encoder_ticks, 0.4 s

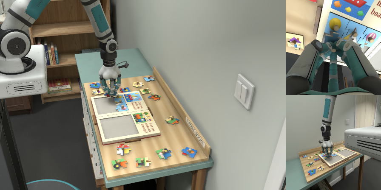R joints -21 37 123 -1 20 146, 451 147 84, 0 0 -100, -56 -83 0, 6, tips 0 -11 146, 11 -4 146, 6 9 146, -6 8 147, -10 -3 146. Torso joints 780. Base. Camera 228 -1215 911, 24 82 -53, 96 -27 1
1814,2472,3449,2041,2270,3704,6,0,-11,146,11,-4,146,6,9,146,-6,8,147,-10,-3,146,780,0,0,2048

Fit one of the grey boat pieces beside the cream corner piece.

1802,2495,3457,2054,2241,3730,8,0,6,135,-13,5,128,-8,-11,129,9,-14,128,13,5,128,780,0,0,2048
